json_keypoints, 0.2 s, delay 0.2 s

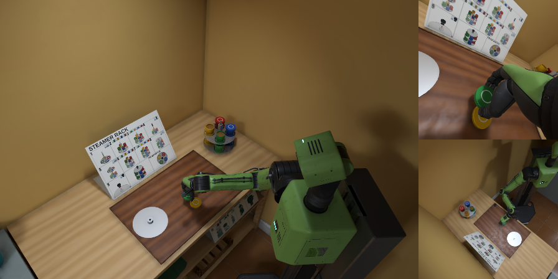R 407 -399 75, 0 0 -100, 37 -93 0, 53, tips 15 12 124, 24 80 125, 7 80 125, -11 43 56. Base. Camera 417 465 1259, -8 -72 -69, -100 7 4
{"arm": {"points": [406.8, -399.4, 195.0, 393.8, -365.8, 74.9, 420.8, -433.2, 75.1], "thumb": [14.8, 12.5, 124.2], "index": [24.0, 80.1, 125.3], "middle": [6.6, 79.9, 125.1], "ring": [-10.8, 42.8, 55.6]}, "base": [0.0, 0.0, 0.000]}

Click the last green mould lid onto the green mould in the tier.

{"arm": {"points": [404.8, -400.5, 194.8, 394.7, -373.6, 74.8, 415.7, -427.4, 74.9], "thumb": [16.2, 30.2, 121.6], "index": [23.0, 70.2, 124.3], "middle": [6.5, 71.0, 123.4], "ring": [-10.8, 42.8, 55.5]}, "base": [0.0, 0.0, -0.168]}
